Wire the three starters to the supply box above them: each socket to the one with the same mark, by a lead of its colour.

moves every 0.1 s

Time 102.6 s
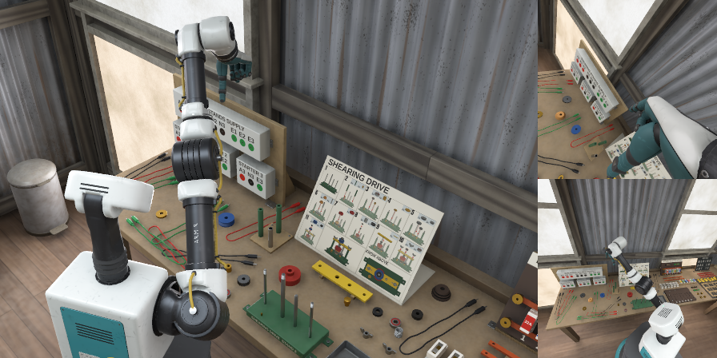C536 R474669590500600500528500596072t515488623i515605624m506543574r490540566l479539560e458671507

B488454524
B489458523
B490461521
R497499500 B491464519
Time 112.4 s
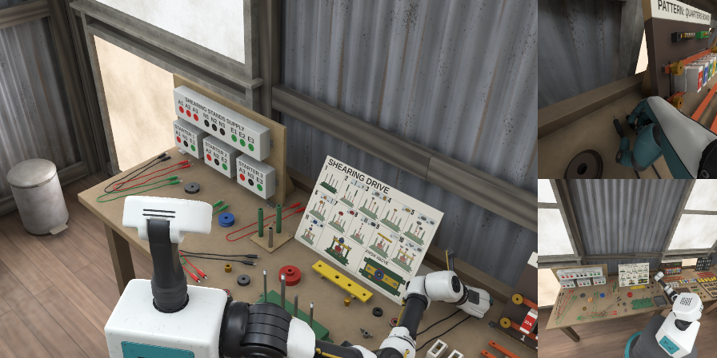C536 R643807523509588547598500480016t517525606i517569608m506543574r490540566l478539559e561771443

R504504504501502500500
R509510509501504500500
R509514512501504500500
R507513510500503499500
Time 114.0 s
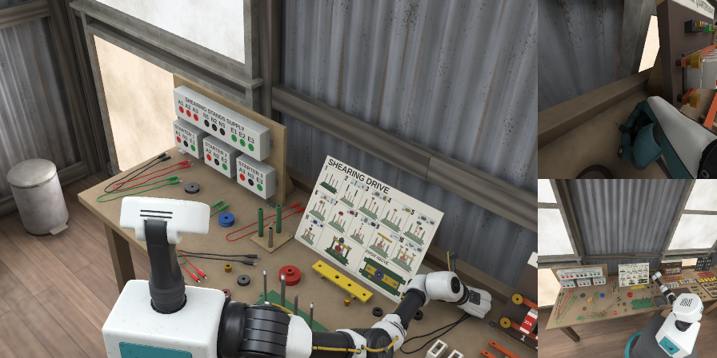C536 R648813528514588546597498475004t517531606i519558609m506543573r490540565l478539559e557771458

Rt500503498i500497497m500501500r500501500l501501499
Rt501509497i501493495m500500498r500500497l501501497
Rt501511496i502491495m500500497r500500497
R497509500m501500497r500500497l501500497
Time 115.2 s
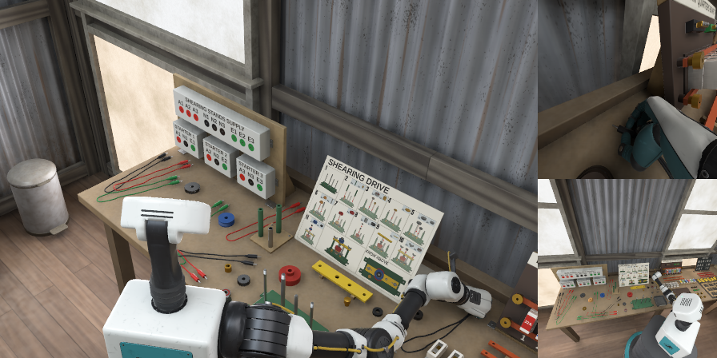C536 R649813529514587547597498476002t518534607i519556608m506545566r490541557l479540552e557771458

Rm501500497r499501499l500501499
hold
hold
Rt500510494r500502499
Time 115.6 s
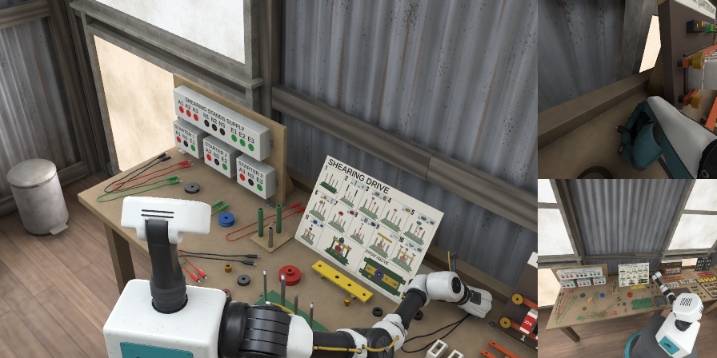C536 R649813529514587547597498476003t518534607i519556608m506546565r490542556l478541551e557771458

hold
R494505498
R491496495
R486491490
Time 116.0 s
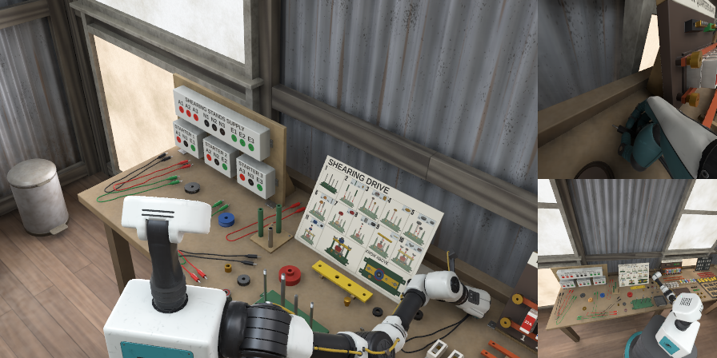C536 R647813528513588546597499476002t518534607i518557608m507545564r490543556l478541551e557772456

R478490486
R470492484t500509495i501492496
R466495484t501510494i502491495
R470499486
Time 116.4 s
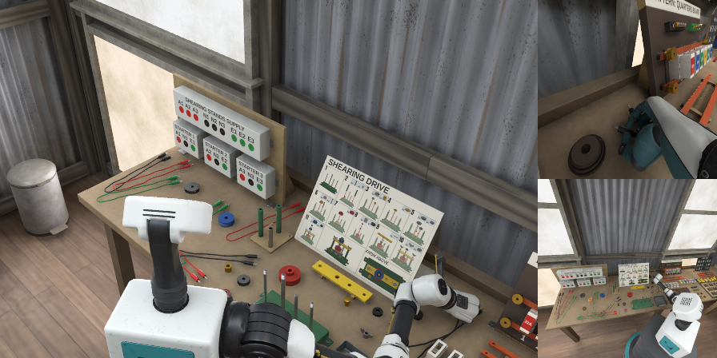C536 R636811522513587547597499475002t518534606i519557608m507545563r490543556l478541551e559775439

R478505490
R487508494t500506497i501495497
Rt500501500i500499500
Rt500498500i499502500
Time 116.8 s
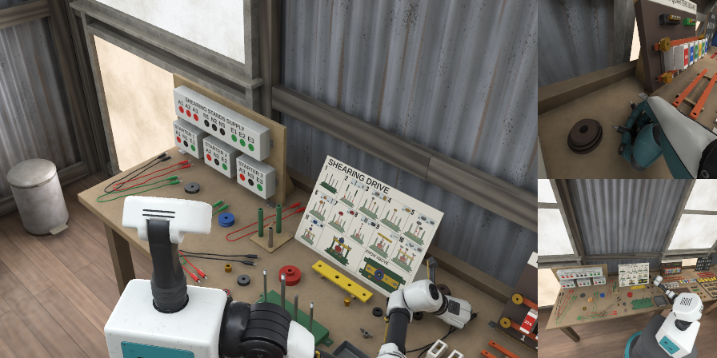C536 R631813520512587547597500475002t518534606i519557608m507545563r490543556l478541551e559776433

Rt500495501i499504500
R498499499t500494500i499508499m500499502r500499502l500499501
Rt500496500m500499506r500498504l500499503
Rt500499500i500503500m500498507r500496505
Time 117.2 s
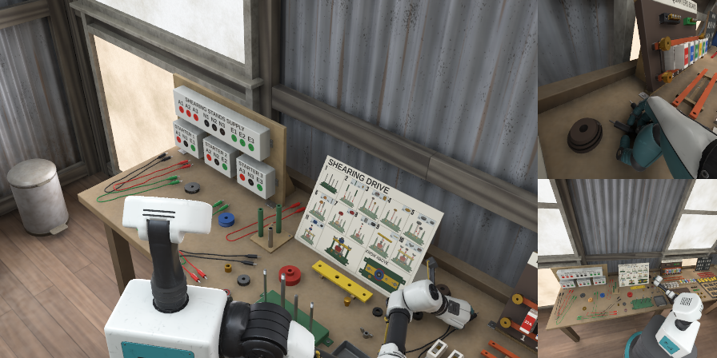C536 R631814520512587547597500475011t518529606i518564608m507544565r490542558l478541552e559776433

Rt500501500m499499507r500499506l501499505
R499500499m499500505r500500504
R499503498t500501500r500501503l500500503
R498505497t500505500i500495500m500501502r500500503l500499503
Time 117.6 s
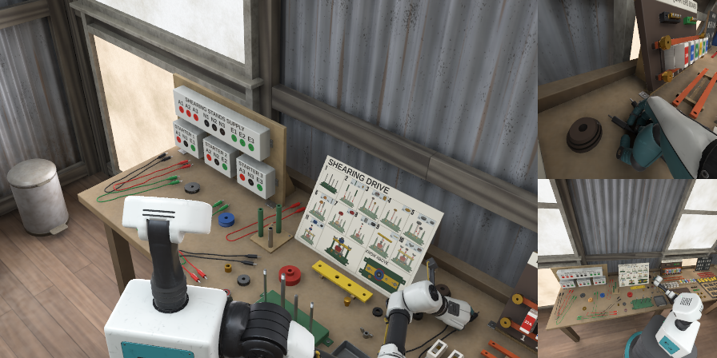C536 R631814520512587547597500475009t518530606i518564608m506543573r490541564l478540557e559776433

hold
R499503498i500495500
Ri501495500
Rt499502500i501495500
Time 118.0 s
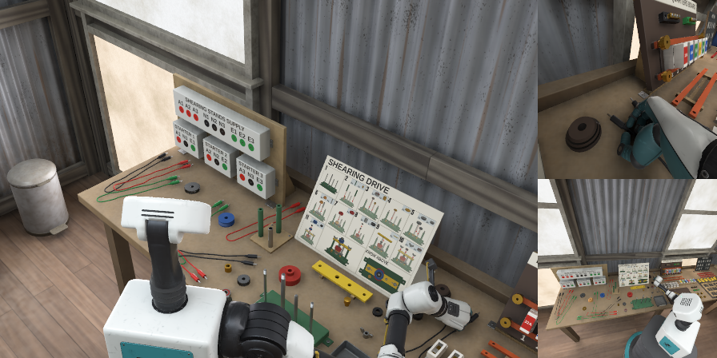C536 R631814519512587547597499476002t519534606i519558608m506544574r490540566l478539559e559776432

Rt499499500i501495500
Rt499497500i500495500
Ri500495500
Ri500496500
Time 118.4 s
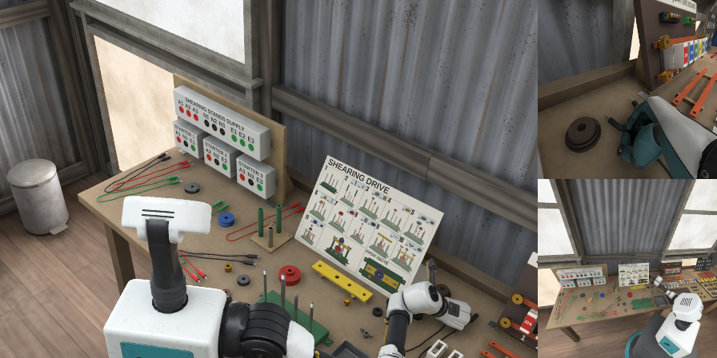C536 R631814519513587547597499475001t519533606i519553607m506544574r490540566l478539559e559776432

Ri500496500
Rt499501500i500499499
Rt500506498i501496497m500500498r500500498l501501498
Rt500510496i502493495m500500497r500500497
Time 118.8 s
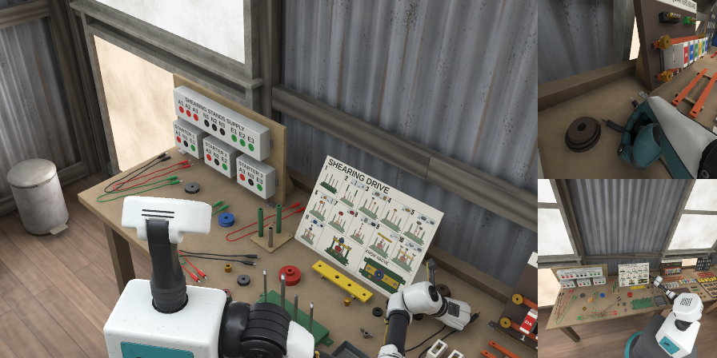C536 R631814519512587547597499475000t518533605i519551607m506544573r490541565l478539559e559776432

Rt500510496i502492495m500500497l501501497
Rt500509496i502491495m500500497r500500497
Rt500509496m500500497r500500497l500500498
Ri502490495m500500497l500500498
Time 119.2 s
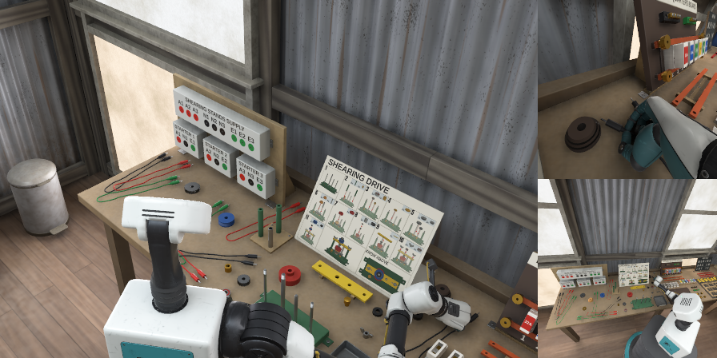C536 R631814519512587547597499476000t518535605i519551607m506544569r490541562l479540556e559776432

Rm500500497r500500497l500500498
hold
Rt500510496i502490494m500500497r500501497l500501498
hold
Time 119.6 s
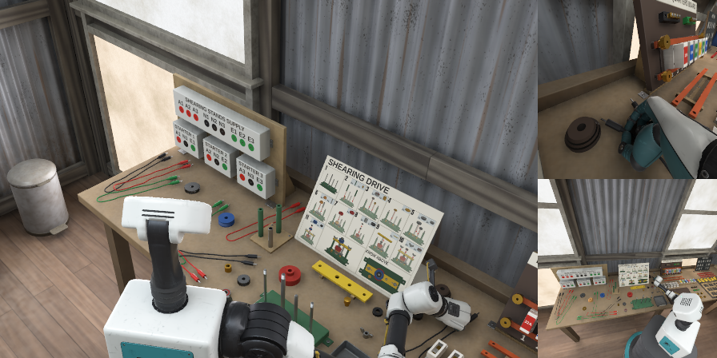C536 R631814519512587547597499476000t518535606i519550607m506544565r490541558l478540553e559776432

Rm500500497r500501498l500501498
hold
Rt500510495m500501498r500501498
hold
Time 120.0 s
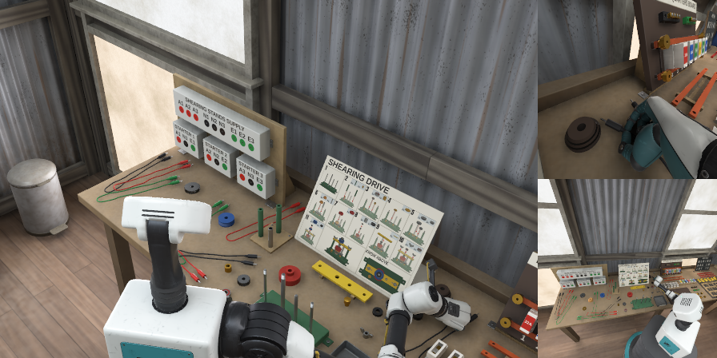C536 R631814519512587547597499475000t518536606i519550607m506545563r490542557l478541552e559776432

hold
hold
R499499500r499501500l500501499
R499496500t500507497i501494496m500500502r500500501l500500501
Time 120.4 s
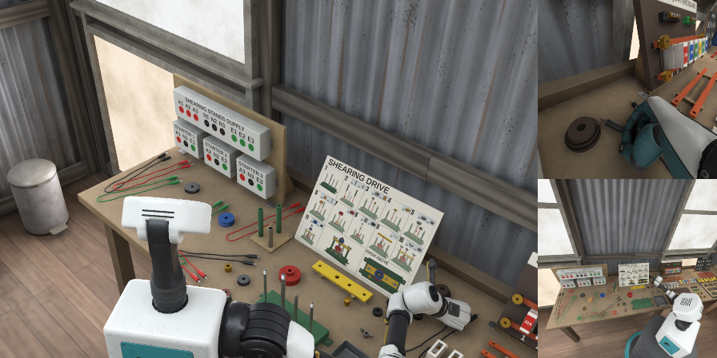C536 R631814519512587547597500475000t518536606i519550608m506545563r490543556l478542551e559776432

R499489500t500500501i500504499m500499507r500499502
R499483502t499494502i498513500r500498505l501498505
R500484506t499493500i498514500m500499508r500498508l501498507
R501489510500501500500t499494500i498511501r500499507
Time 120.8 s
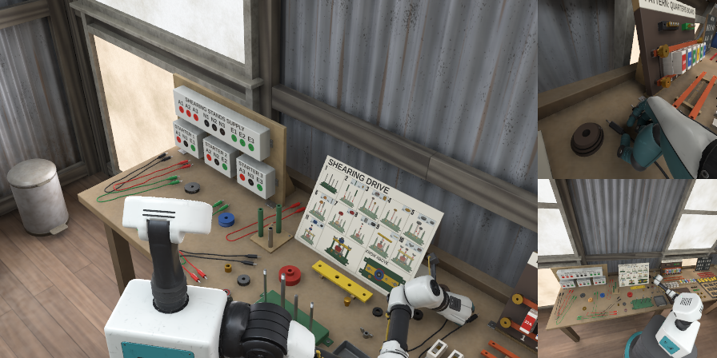C536 R631810521512587547597500475009t517530607i518563608m506543571r490540563l479539557e560774433

R500495507i500504500l500499504
Rm500500502r500500502
hold
R499498499
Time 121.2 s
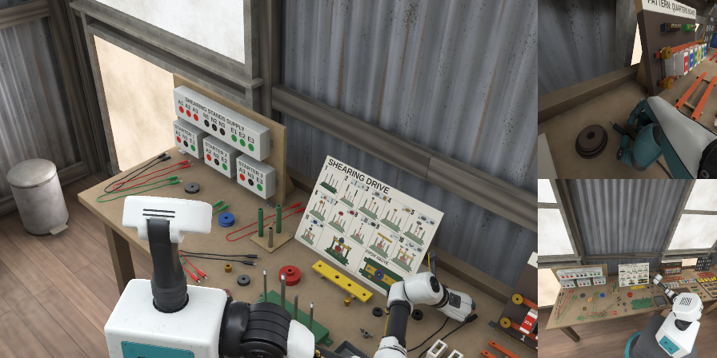C536 R632809522512588547597500474011t517529607i518565608m506543574r490540566l478539560e559775436

hold
R500499501500503500500
R501501502500508499500
R502504503500513499500
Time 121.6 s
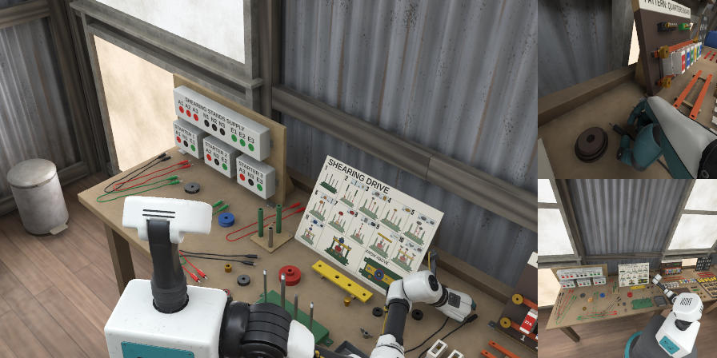C536 R633810523516587546595499468011t517529607i518565608m506543574r490540566l478539560e558777439

R502507505501515500500
R502509505500512500500
R501512504500507500500
R501510502
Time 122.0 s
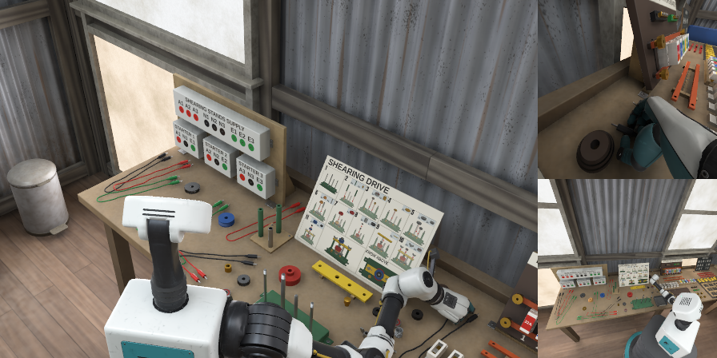C536 R634814525522587543589500455011t517529606i518565608m506543574r490540566l478539560e553780449

hold
Rt500500501
hold
Rt500504501i500496501
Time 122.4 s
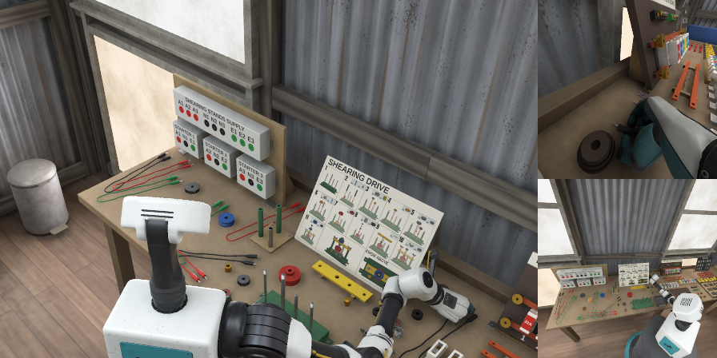C536 R634814525522587544589500455010t518529606i518565607m506543574r490540566l478539560e552780450

R499503499
Ri500495500
Rt499503500i500495500
Ri500495500
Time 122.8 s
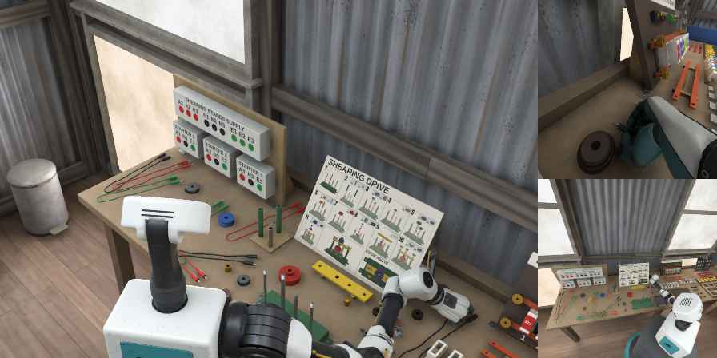C536 R634814525523587544589500455004t518533606i518560608m507543574r490540566l478539560e552780450

Rt499498500i500495500
Rt499500500i500499500
Rt500504498i501496498m500500498r500500498l501501498
Rt500509496i502492496m500500497r500500497
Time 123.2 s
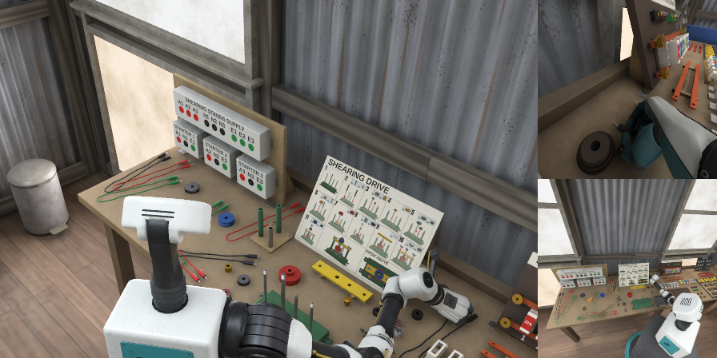C536 R634814525523587543589500455002t519533605i519557607m507543573r490540565l479539559e552780450

Rt500510496i502491496m500500497l501500497
Rm500500497r500500497l501500497
Ri501491496m500500497r500500497
Rm500500497r500500497l500500498
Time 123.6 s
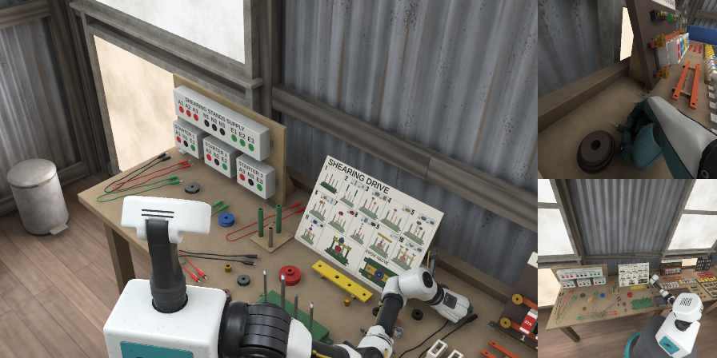C536 R634814525523587543589500455001t519534605i520557607m507543569r490540561l479539555e552780450

Rt500509496m500500497r500500497l500500498
hold
R499501499m500500497r500501497l500501498
R498492498
R498481497500500500500
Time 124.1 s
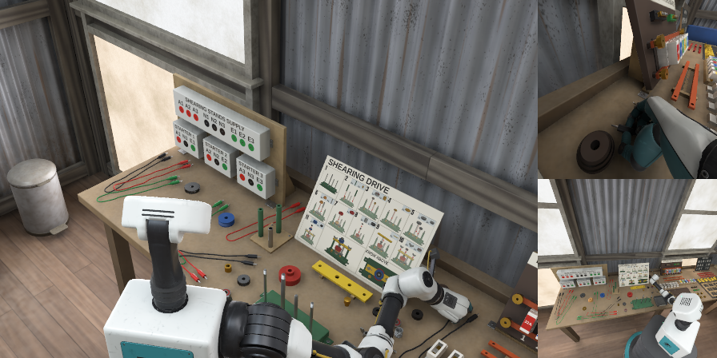C536 R634813524522587543589500454000t518535605i520557608m507544565r490541558l479540553e552780450

R498470497501501499500t500507497i500492496m500501498r499501499l500501498
R497465496501502499500t500504498i500495497
R496459494502505498500t500503499i500496498r500501499
R496455493504508497500t501503499m500501499r500501499l500501500
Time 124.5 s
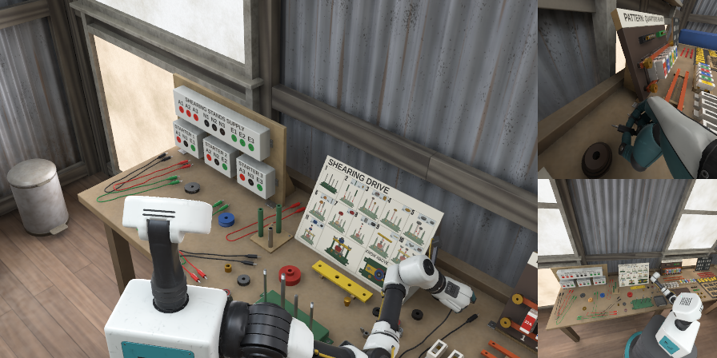C536 R633799523527586544587499450002t517534606i518557608m507545563r490542557l478541551e556777447

R496457493504510497500t501504498r500502499
R496463494504509497500t501505497i501494497
R497467494504508497500t500504498i501495498
R497468494504508497500i501496498
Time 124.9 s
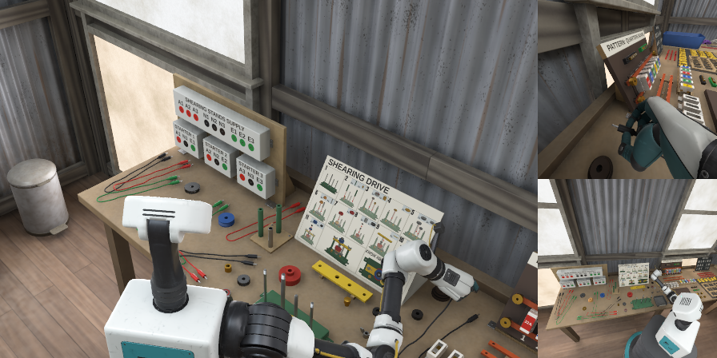C536 R633786521535582545580499441002t518534606i518557608m507545563r490543556l478542551e559774447

R497467494503508497500
R497467495503508497500
R497467495503507497500
R497467495504507497500
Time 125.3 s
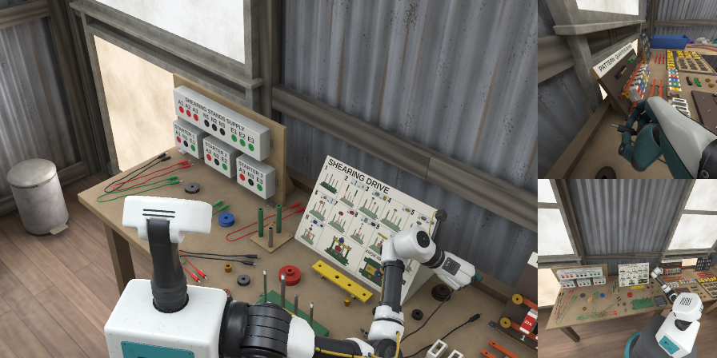C536 R632772519544578544573498431002t517534606i519557608m507545563r490543556l478542551e560771449

R497466495504506497500
R497465495504506496500
R497465495503506496500
R497465495503506496500
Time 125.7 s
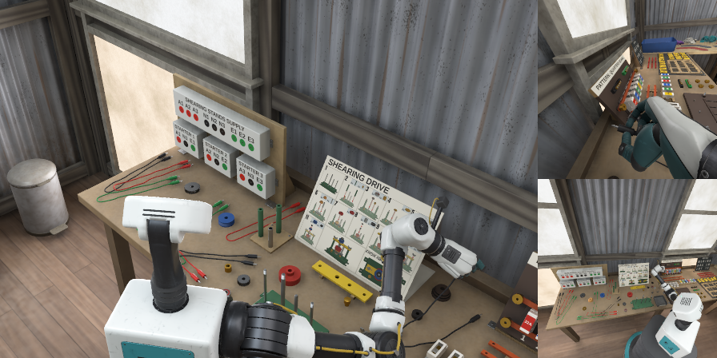C536 R632758517551574544566499425002t517534606i519557608m507545563r490543556l478542551e561768453

R497465495503505496500
R498465495503505496500
R498464495504505495500
R498464495504505496500
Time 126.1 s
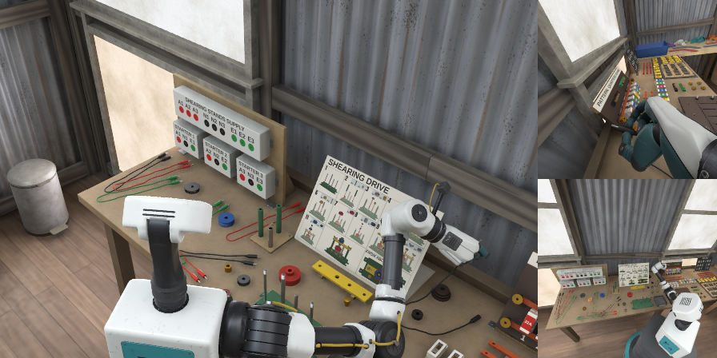C536 R632745515559568544561499421002t517534606i519557608m507545563r490543556l478542551e562764458

R498464495503504496500
R498463495503504495500
R497464495503504495500
R498464496503504495500
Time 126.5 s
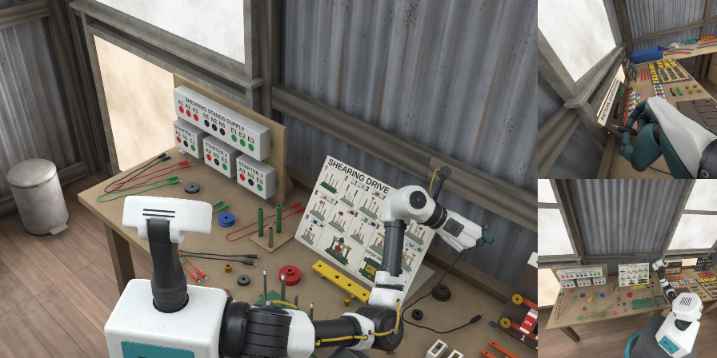C536 R632730513565563543556499417002t517534606i519557608m507545563r490543556l478542551e561760464

R498464496503504495500
R498465496503503496500
R498464496503503496500
R498464496503503495500
